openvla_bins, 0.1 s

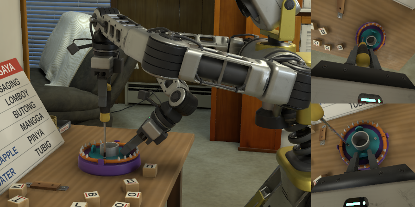R -79 124 1407, -73 62 30, 20 -24 95, 26. L -134 -9 1338, -5 97 25, 13 -24 96, 31. Base. Camera 522, 1 -97 -25

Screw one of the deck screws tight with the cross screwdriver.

128 128 128 128 128 128 38 128 128 128 128 169 138 50 128 128 128
